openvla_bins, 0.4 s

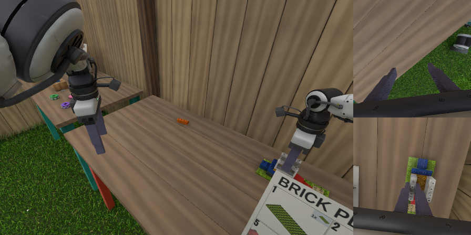R 388 169 582, 0 83 56, 68 -41 61, 14. L -252 77 559, 0 83 56, 28 53 -80, 86. Base. Camera 553, 0 -83 -56

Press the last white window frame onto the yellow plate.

128 136 134 128 128 128 1 128 128 128 128 128 128 172 128 128 128
